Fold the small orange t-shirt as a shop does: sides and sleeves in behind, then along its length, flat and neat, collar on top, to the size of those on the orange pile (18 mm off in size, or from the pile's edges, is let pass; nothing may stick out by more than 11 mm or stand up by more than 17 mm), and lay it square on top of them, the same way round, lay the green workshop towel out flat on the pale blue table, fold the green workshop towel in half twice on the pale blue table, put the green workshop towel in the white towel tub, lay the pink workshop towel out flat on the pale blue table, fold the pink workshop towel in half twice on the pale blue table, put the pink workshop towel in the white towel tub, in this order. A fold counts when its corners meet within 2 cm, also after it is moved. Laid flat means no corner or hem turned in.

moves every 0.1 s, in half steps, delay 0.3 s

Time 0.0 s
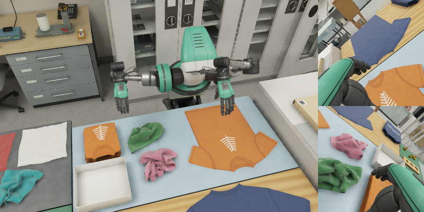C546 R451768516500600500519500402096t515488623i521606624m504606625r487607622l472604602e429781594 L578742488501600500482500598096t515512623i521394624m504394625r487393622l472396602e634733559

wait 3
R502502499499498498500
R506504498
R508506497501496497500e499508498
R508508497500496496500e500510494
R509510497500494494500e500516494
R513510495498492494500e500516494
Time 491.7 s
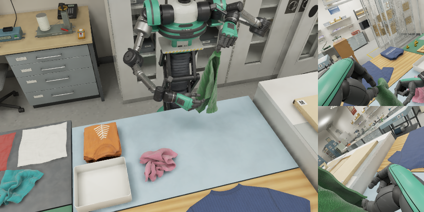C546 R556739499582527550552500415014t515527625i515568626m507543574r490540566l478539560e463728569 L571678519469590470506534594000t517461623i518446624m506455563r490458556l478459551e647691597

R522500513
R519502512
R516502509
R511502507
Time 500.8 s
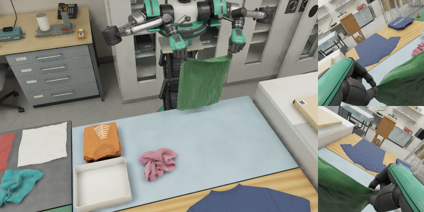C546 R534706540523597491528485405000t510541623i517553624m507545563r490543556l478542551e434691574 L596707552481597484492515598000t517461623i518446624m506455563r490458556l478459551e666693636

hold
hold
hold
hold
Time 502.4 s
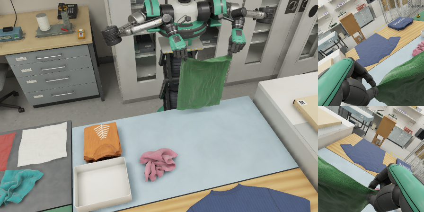C546 R534706540523597491528485405000t510541623i517553624m507545563r490543556l478542551e434691574 L596707552481597484492515598000t517461623i518446624m506455563r490458556l478459551e666693636

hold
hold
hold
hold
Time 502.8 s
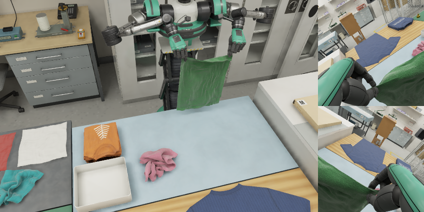C546 R534706540523597491528485405000t510541623i517553624m507545563r490543556l478542551e434691574 L596707552481597484492515598000t517461623i518446624m506455563r490458556l478459551e666693636

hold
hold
R500506500 L500506500
R500516500503502501500 L500516500502498499500
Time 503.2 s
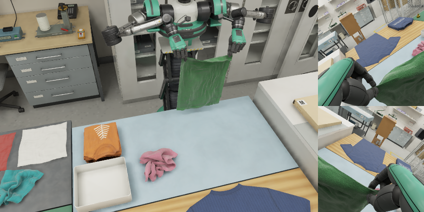C546 R534706540523597491528485405000t510541623i517553624m507545563r490543556l478542551e434691574 L596707552481597484492515598000t517461623i518446624m506455563r490458556l478459551e666693636

R499526498 L500526500
R500534496504502500500 L501534497504498500500
R500540496505502502500 L502540495506498500500
R500542494505502502500e501506502 L504542492506498500500
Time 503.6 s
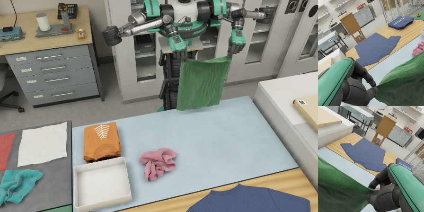C546 R534709540523597492528486405000t510541623i517553624m507545563r490543556l478542551e434692574 L596709552481597484491514599000t517461623i518446624m506455563r490458556l478459551e666693637

R501542491505502502500 L503542490504498500500
R501540487504502500500 L504540488504498500500
R503542484504500500500 L505542483504498500500
R502540478504500500500 L505540479504500500500
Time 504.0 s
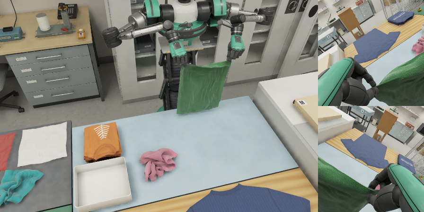C546 R534718538522598495527490404000t510541623i517553624m507545563r490543556l478542551e434694575 L597718550481597488490511599000t517461623i518446624m506455563r490458556l478459551e665695637

R503538473505500502500 L506540475504500500500
R504538471505500502500 L505538473504500500500
R504536471504500500500 L507536472504500500500
R504534471504500500500 L509534471504500500500
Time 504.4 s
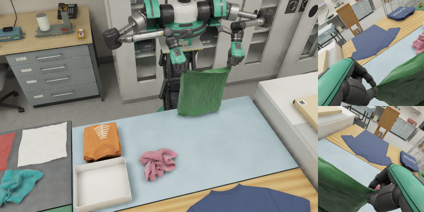C546 R535726535521598499526493404000t510541623i517553624m507545563r490543556l478542551e435697574 L598726546481598491489507599000t517461623i518446624m506455563r490458556l478459551e665698634

R506532470 L508532469504500499500
R505530468503500501500 L507530468504500499500
R507530466503500501500 L507530468504500500500
R506528464504502500500 L508530465e492510477
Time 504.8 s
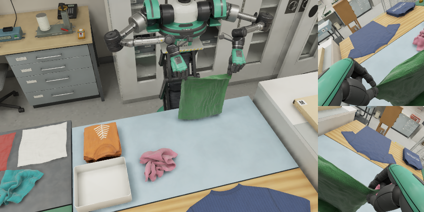C546 R536733529520598502527497404000t510541623i517553624m507545563r490543556l478542551e437700573 L599733541481598494489504599000t517461623i518446624m506455563r490458556l478459551e663702630

R506528464 L508528465503498501500
R507530466503500501500e514508491 L508528465502498499500
R505530466e514504491 L507528468502500499500
R505530466 L507530468
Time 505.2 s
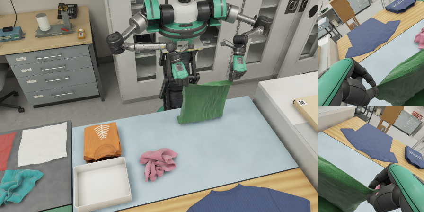C546 R537739522519598505526499403000t510541623i517553624m507545563r490543556l478542551e440702571 L601739534480598497489501599000t517461623i518446624m506455563r490458556l478459551e662705626

R505530466 L507532468
R505528468 L507530468
R505530468 L507530468
R505530466 L507530468
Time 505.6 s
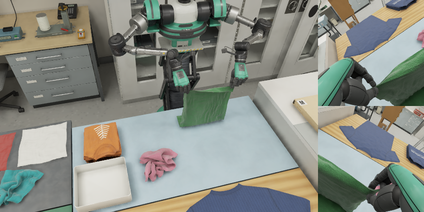C546 R538745515519598505527500404000t510541623i517553624m507545563r490543556l478542551e443704569 L602745527480598498489500599000t517461623i518446624m506455563r490458556l478459551e659708622

R505530466 L509530467
R505530466 L508530469
R506530470 L509528471
R503526473 L506526475
